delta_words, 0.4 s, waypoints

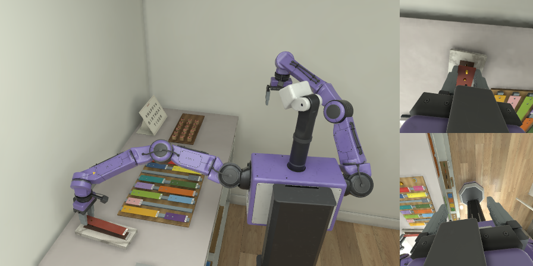R 386 729 1431, 0 100 0, 100 0 -9, 94. L -473 1082 1011, -7 100 2, 32 0 95, 39. Base. Camera 1998, 1 54 84, 100 -1 0

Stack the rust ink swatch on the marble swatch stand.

R left 1 L down 9 tipnear 1 tipright 4 close 5 B500500500
